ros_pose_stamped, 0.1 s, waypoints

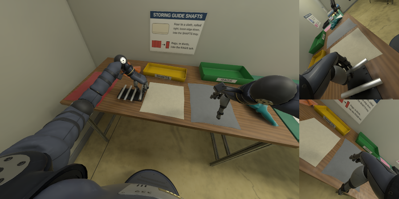R 473 -223 1001, 0 0 -100, 100 0 0, 96, tips 15 -12 123, 21 106 124, 4 106 125, -13 107 122, -28 104 102. L 598 176 901, 0 0 -100, -8 100 0, 10, tips 16 -37 123, 20 -61 125, 3 -62 125, -13 -61 121, -27 -59 109. Base. Head 12 48. Camera 128 16 1364, 65 14 -74, 21 -98 0
right_pose: {position: {x: 0.4725, y: -0.2225, z: 1.0014}, orientation: {x: -0.707, y: -0.707, z: 0.000, w: 0.000}}
right_gripper: {position: 0.0960}
right_thumb: {thumb_x: 0.0150, thumb_y: -0.0120, thumb_z: 0.1231}
right_index: {index_x: 0.0211, index_y: 0.1056, index_z: 0.1242}
right_middle: {middle_x: 0.0040, middle_y: 0.1062, middle_z: 0.1253}
right_ring: {ring_x: -0.0125, ring_y: 0.1067, ring_z: 0.1216}
right_little: {little_x: -0.0281, little_y: 0.1044, little_z: 0.1022}
left_pose: {position: {x: 0.5977, y: 0.1765, z: 0.9011}, orientation: {x: 0.042, y: -0.999, z: -0.002, w: 0.001}}
left_gripper: {position: 0.0098}
left_thumb: {thumb_x: 0.0159, thumb_y: -0.0368, thumb_z: 0.1227}
left_index: {index_x: 0.0203, index_y: -0.0615, index_z: 0.1249}
left_middle: {middle_x: 0.0034, middle_y: -0.0617, middle_z: 0.1245}
left_ring: {ring_x: -0.0128, ring_y: -0.0610, ring_z: 0.1208}
left_little: {little_x: -0.0273, little_y: -0.0594, little_z: 0.1094}
base: {forward: 0.0000, left: 0.0000, turn_left: 0.000}
head: {pan: 0.212, tilt: 0.837}

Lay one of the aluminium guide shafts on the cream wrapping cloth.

right_pose: {position: {x: 0.4720, y: -0.2225, z: 1.0017}, orientation: {x: -0.707, y: -0.707, z: 0.000, w: 0.000}}
left_pose: {position: {x: 0.6034, y: 0.1495, z: 0.9038}, orientation: {x: 0.180, y: -0.984, z: 0.001, w: 0.001}}
left_gripper: {position: 0.0001}
left_thumb: {thumb_x: 0.0180, thumb_y: -0.0617, thumb_z: 0.1114}
left_index: {index_x: 0.0202, index_y: -0.0451, index_z: 0.1186}
left_middle: {middle_x: 0.0044, middle_y: -0.0537, middle_z: 0.1215}
left_ring: {ring_x: -0.0126, ring_y: -0.0591, ring_z: 0.1202}
left_little: {little_x: -0.0272, little_y: -0.0593, little_z: 0.1094}
base: {forward: -0.0004, left: 0.0000, turn_left: 0.000}
head: {pan: 0.216, tilt: 0.836}
